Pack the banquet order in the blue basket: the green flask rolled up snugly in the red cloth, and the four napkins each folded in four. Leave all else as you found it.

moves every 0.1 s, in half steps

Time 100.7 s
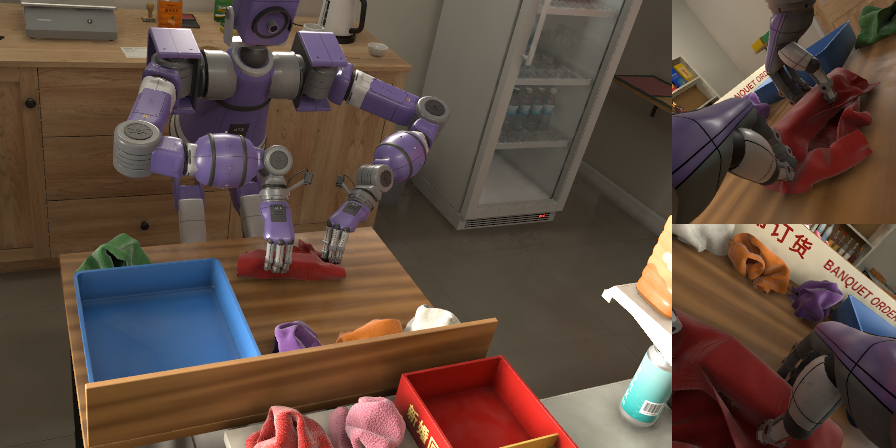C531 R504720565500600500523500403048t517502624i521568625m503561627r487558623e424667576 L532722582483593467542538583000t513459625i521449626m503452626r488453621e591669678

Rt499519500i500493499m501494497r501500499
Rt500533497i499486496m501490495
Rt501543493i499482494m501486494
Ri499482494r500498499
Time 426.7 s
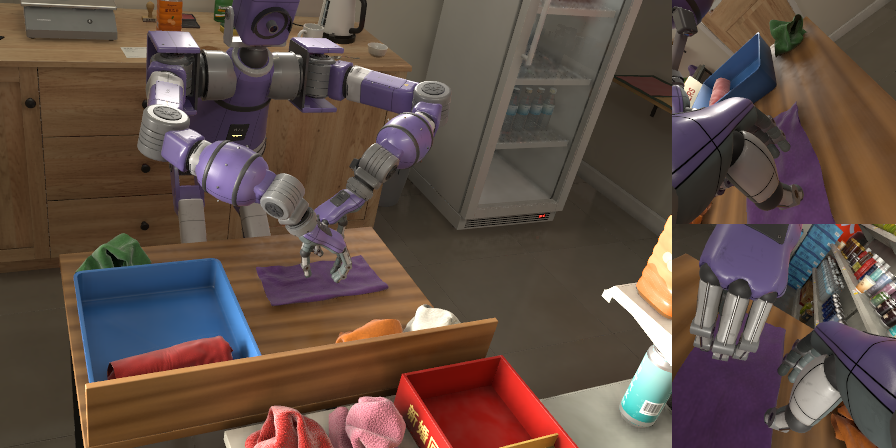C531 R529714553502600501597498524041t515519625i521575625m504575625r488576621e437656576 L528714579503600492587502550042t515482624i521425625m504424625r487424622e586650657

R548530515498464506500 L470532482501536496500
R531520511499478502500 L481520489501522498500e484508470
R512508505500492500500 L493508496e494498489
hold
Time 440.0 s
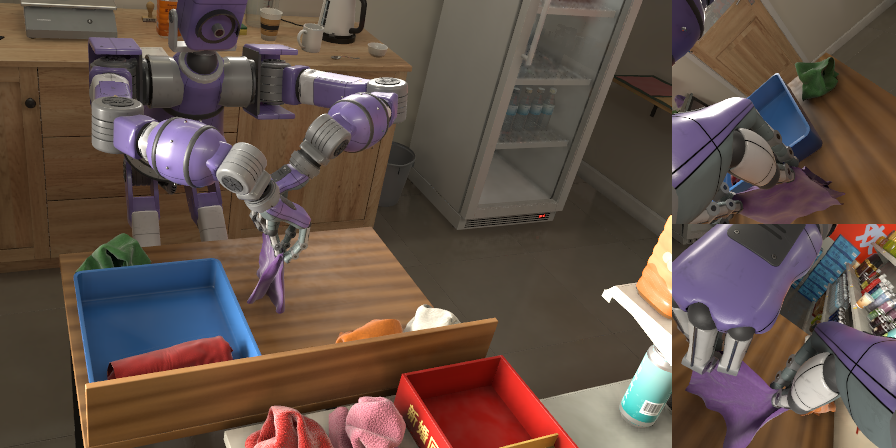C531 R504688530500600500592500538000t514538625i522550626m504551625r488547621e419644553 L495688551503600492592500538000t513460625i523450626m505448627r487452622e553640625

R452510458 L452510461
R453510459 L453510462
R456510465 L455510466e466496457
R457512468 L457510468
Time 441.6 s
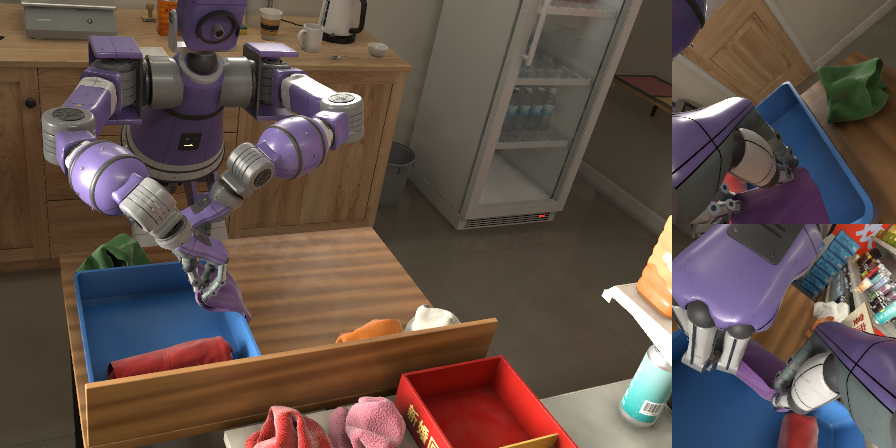C531 R469700509500600500592500538000t514538625i522550626m504551625r488547621e398652550 L459700531504600492593500537000t513460625i523450626m505448627r487452622e527644598

R466518484 L465516485501498498500
R465516485501500496500 L462516486503500497500
R466516487 L465516488501500496500
R466516487501500496500 L468516488501500496500
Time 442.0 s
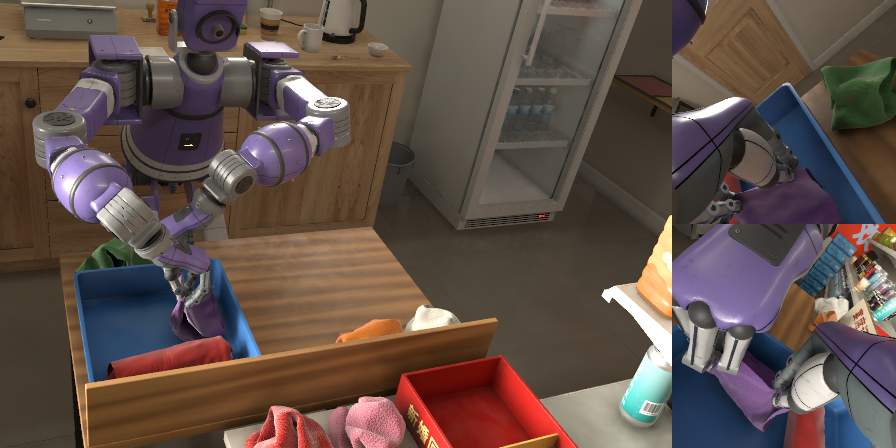C531 R462703506503600501593497538000t514538625i522550626m504551625r488547621e394655550 L452703528506600493593497537000t513460625i523450626m505448627r487452622e520646594

R471516488 L471516488e466498487
R474518488501502496500 L472518489501500496500e463502484
R478518489502500494500e494506500 L474518491501500496500e465506488
R477520490502500494500 L475520492502500494500
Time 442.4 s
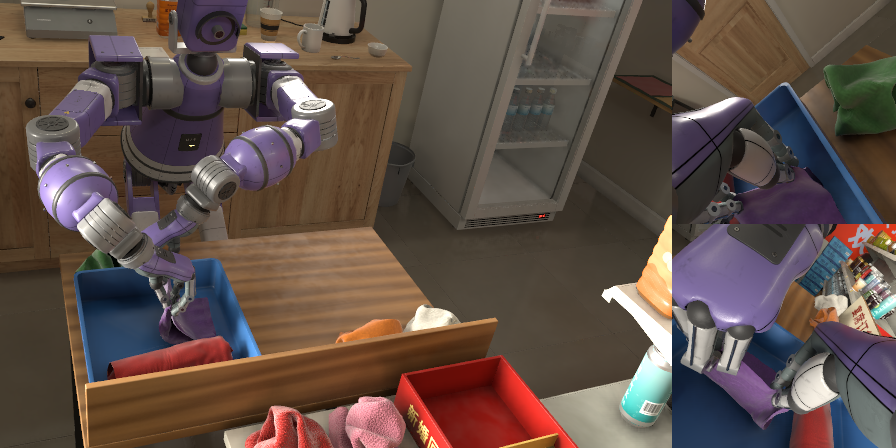C531 R456707504506600502593494537000t514538625i522550626m504551625r488547621e391658550 L447707526508599494593494537000t513460625i523450626m505448627r487452622e512647591

R479518490502500494500 L478518492501500493500
R480524493502500494500 L481524494502500491500
R482520493502500494500 L482522493502500494500e471520491
R484522494502500494500 L484522494502500494500e476524495
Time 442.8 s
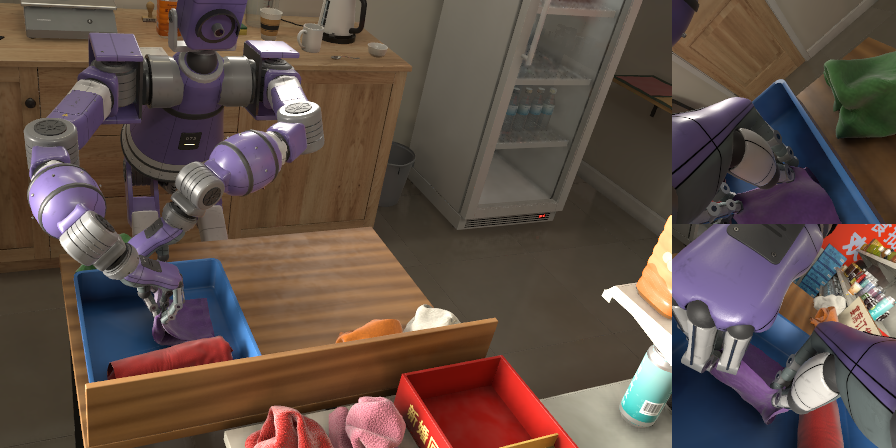C531 R452711503510599504592489537000t514538625i522550626m504551625r488547621e390660551 L443711524513599496592489537000t513460625i523450626m505448627r487452622e506649589

R487522494502500494500 L485522495502500494500e474524493
R488520492502500494500 L487522494502500494500e473518495
R488522495502500494500 L488522495502500494500e476522495
R491522495502500494500 L490522496501500493500e477520496
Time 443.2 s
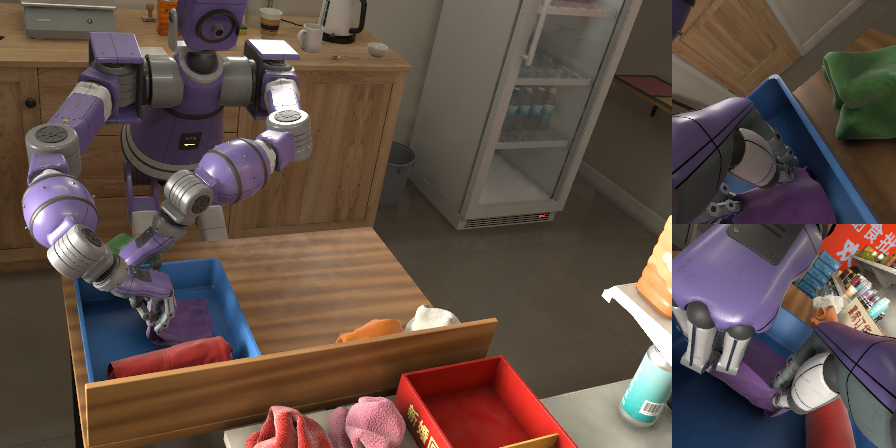C531 R450716501514599506592484537000t514538625i522550626m504551625r488547621e390664551 L440716523517599498592485537000t513460625i523450626m505448627r487452622e500654588

R490522496501500496500 L491522498502500494500e479522497
R493520496501500496500 L491520498502498494500e477518499
R493522496502500494500 L491522498502498494500e477518499
R494520498502500494500 L493522499501500496500e481516497
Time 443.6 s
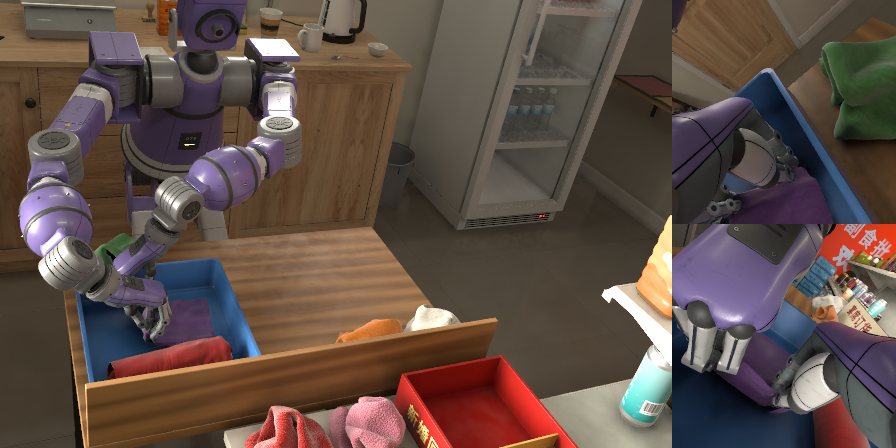C531 R448720501518598507591480537000t514538625i522550626m504551625r488547621e392666551 L439720523521598499591481537000t513460625i523450626m505448627r487452622e495658587

R496516499 L496516499e489512498
L500504500500500497500e494504500
hold
hold
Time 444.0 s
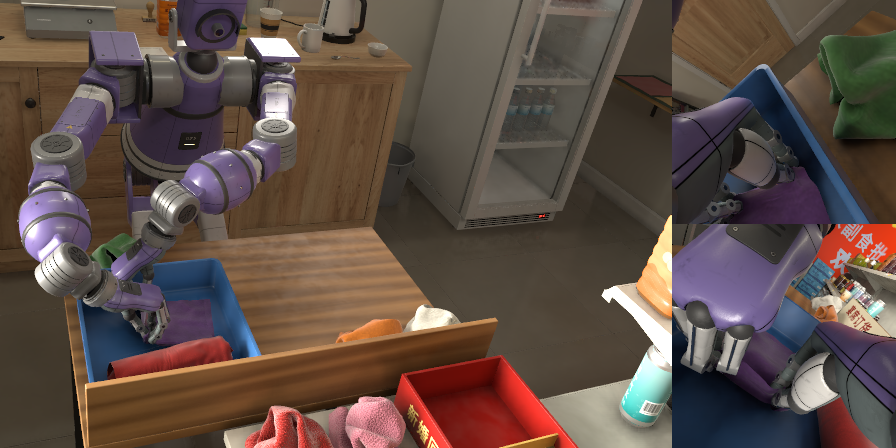C531 R448722501519598508591479536000t514538625i522550626m504551625r488547621e392667551 L438721522523597500591479537000t513460625i523450626m505448627r487452622e494659587

L500502500
hold
R498500499 L498500499500500503500
R492500493498500506500 L493498496498500506500
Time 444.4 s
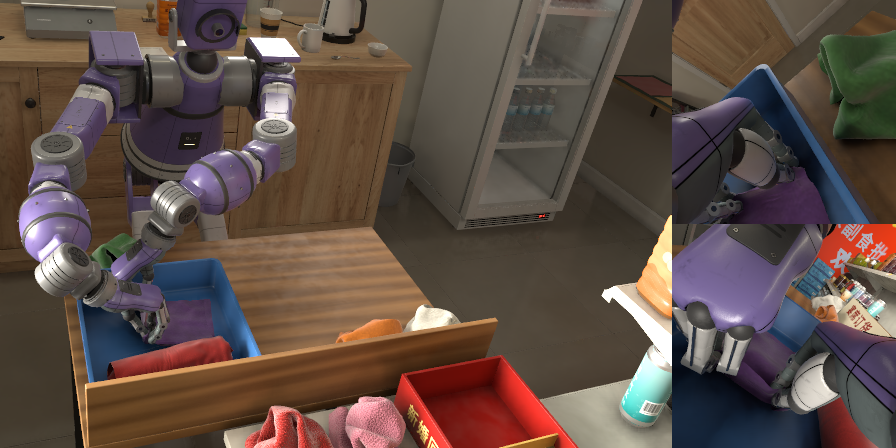C531 R447722501519598508591479536000t514538625i522550626m504551625r488547621e392668551 L438722522522597500591479537000t513460625i523450626m505448627r487452622e493660587

R487498491495500512500 L488498492495500512500
R485498490495500515500 L484498491494500513500e509520502
R482498490494500513500 L484500491495500515500e507526504
R484500491494498513500 L482502493495500515500
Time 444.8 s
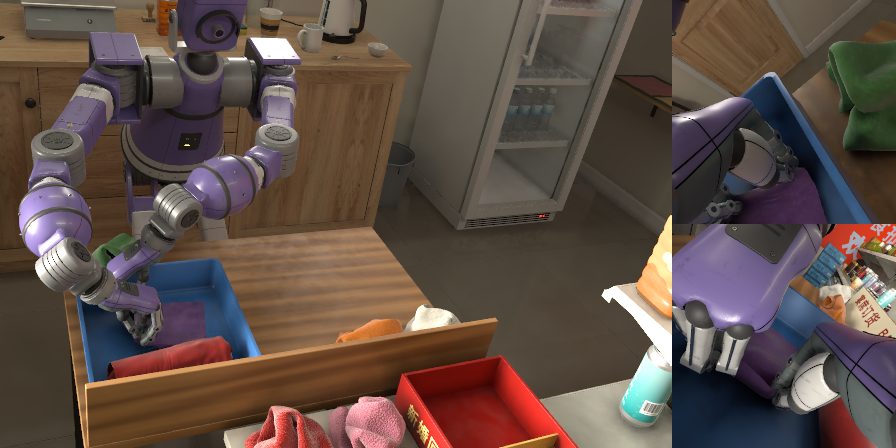C531 R444722498510599504592490537000t514538625i522550626m504551625r488547621e392666551 L434722520513599496592490537000t513460625i523450626m505448627r487452622e495663588

R481500491494500513500 L482502493494500513500
R482504493495500515500 L482504493494500513500
R484506494495500512500 L484504494495498512500
R493504496496500507500 L490504496498498509500
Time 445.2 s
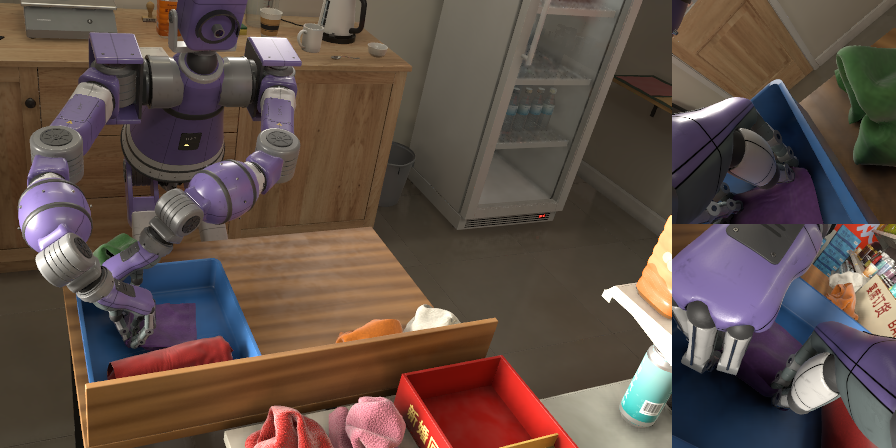C531 R440722497501600500593499537000t514538625i522550626m504551625r488547621e392664551 L431722519504600492593499538000t513460625i523450626m505448627r487452622e495666588

R497502497
hold
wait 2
Rt503521492i497488495 Lt504481493i497511496m500508496r500500499
Rt502512496i498496498m500500499r499506501 Lt503489496i498503498m499502497r500495500
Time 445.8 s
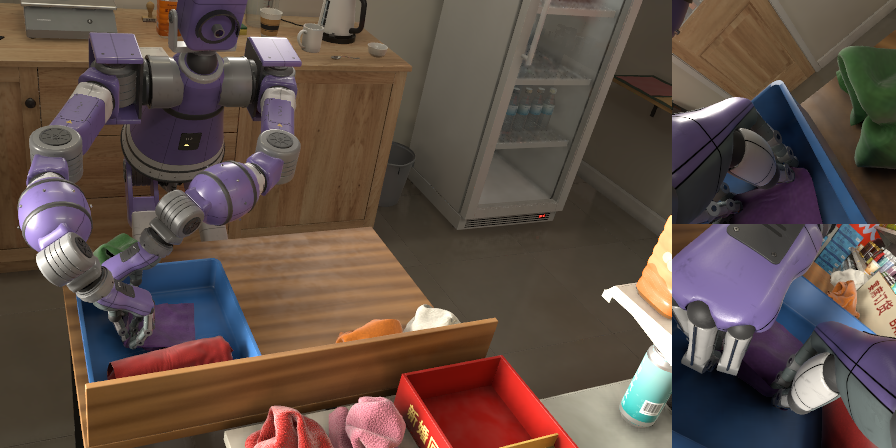C531 R440722497500600500593500537000t514538625i522550626m504551625r488547621e391664551 L430722519503600492593500538000t513460625i523450625m505448627r487452622e495667588

Rt502499498i499508500m500509499r499514501 Lt503503499i498493500m499492499r500486501
Rt502492499i500514501m500513500r500516500 Lt503510499i499491499m500487499r500486500
Rt502490500i500512499m500512501 Lt503512500i499487499m500488500r501489499
Ri500509499 Li499488500m500494500
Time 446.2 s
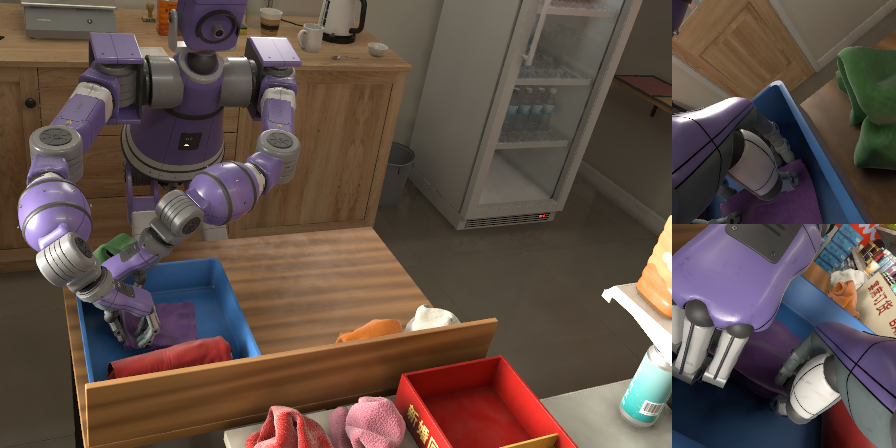C531 R440722497500600500593500537017t515531624i521563625m504564625r488564622e392664551 L430722519503600492593500538017t515470624i521439625m504436625r487437622e495667588

Rt500497500i500503499m500502500r500502500 L501500498t500503501i500493501
Li500499500r500499500
Lt500499500
R498500499 L497500500
R496500499 L496500499
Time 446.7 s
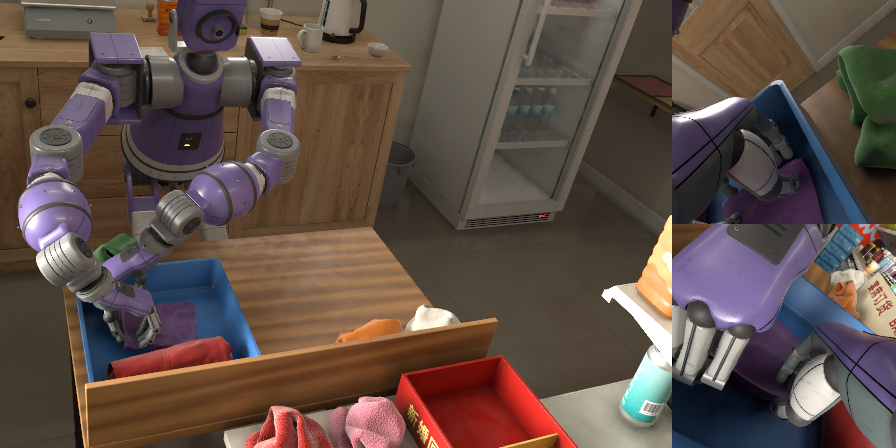C531 R440722497500600500593500537020t515529624i521564625m504565625r488565622e392664551 L430722519503600492593500538020t515471625i521436625m504435625r488435621e495667588

R494498498 L494498498
R491496498 L494496498
R493492496 L493492496
R494490498 L493490496
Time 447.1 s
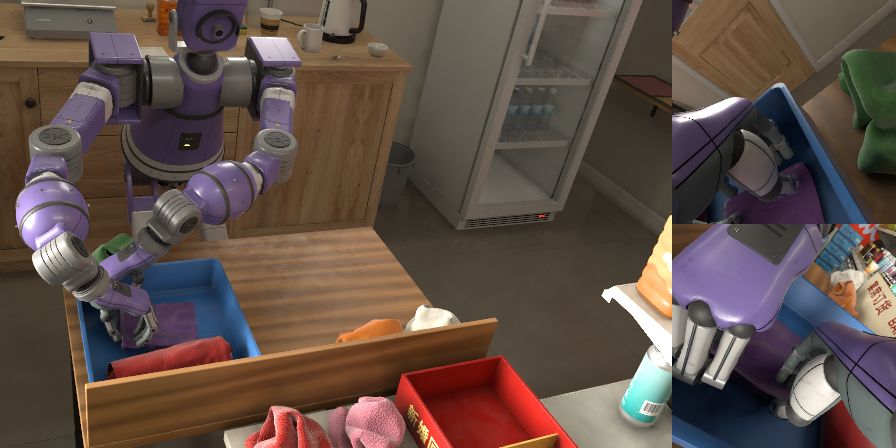C531 R438722496500600500593500537020t515529624i521564625m504565625r488565622e391664551 L429722518503600492593500538020t515471624i521436625m504435625r488435621e493667588

R496484499 L494486498
R497480500 L498480499
R500474503 L501472498
R503468505 L507466498
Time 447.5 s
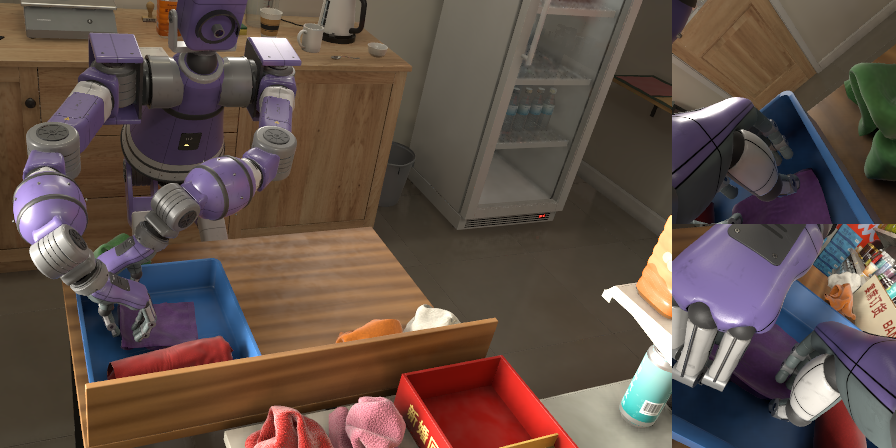C531 R438718496500600500593500537020t515529624i521564625m504565625r488565622e390662551 L429718518503600492593500538020t515471624i521436625m504435625r488435621e493665588

R508456509 L513458501
R512448510e486468498 L517448502
R516444512 L520442504
R519444511 L523444504
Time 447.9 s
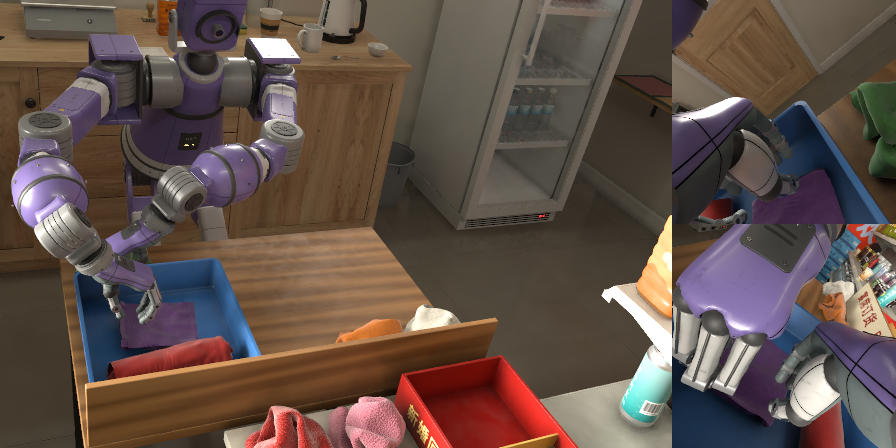C531 R440708498500600500593500537020t515529624i521564625m504565625r488565622e387656551 L432708518503600492593500538020t515471624i521436625m504435625r488435621e497659588

R518450510 L517452504e520468501
R512464505 L512464505
R506482502 L506482502
hold
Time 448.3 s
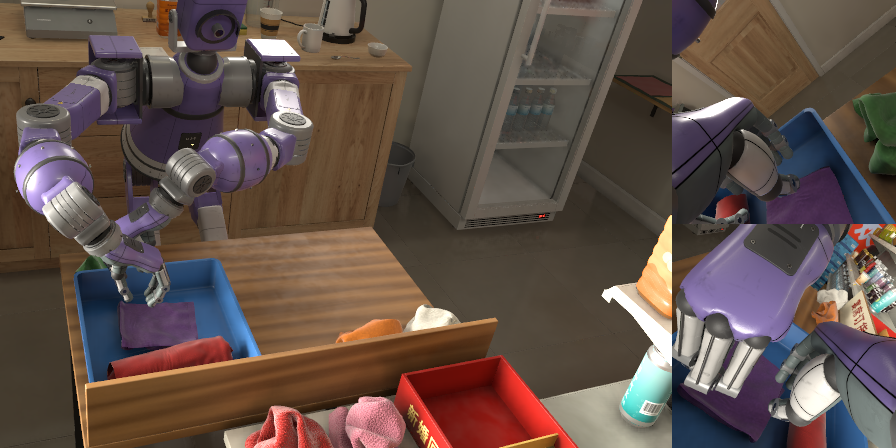C531 R443700500500600500593500537020t515529624i521564625m504565625r488565622e386653551 L434700519503600492593500538020t515471624i521436625m504435625r488435621e500655588

R500500500
hold
R501506498t500504500i500498500m500496500r500496500 L502506501t500496500i500503500m500504500r500504500
R511522496t500505500i500497500m500495500r500495500 L510522504t500495500i500504500m500505500r500505500
